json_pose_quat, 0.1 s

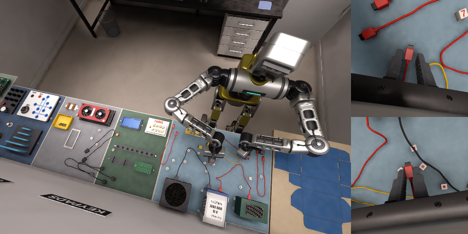R 486 -131 930, 43 6 -90, 14 -99 0, 14. L 397 88 875, 24 36 -90, 83 -55 0, 25. Base. Camera 609 -270 1935, -32 -13 -94, -24 97 -5
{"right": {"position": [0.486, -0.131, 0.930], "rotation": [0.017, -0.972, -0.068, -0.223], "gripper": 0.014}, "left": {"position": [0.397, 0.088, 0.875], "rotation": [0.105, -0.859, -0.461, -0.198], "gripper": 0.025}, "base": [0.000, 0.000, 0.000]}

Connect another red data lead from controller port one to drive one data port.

{"right": {"gripper": 0.000}, "left": {"position": [0.396, 0.087, 0.866], "rotation": [0.104, -0.859, -0.461, -0.198]}}
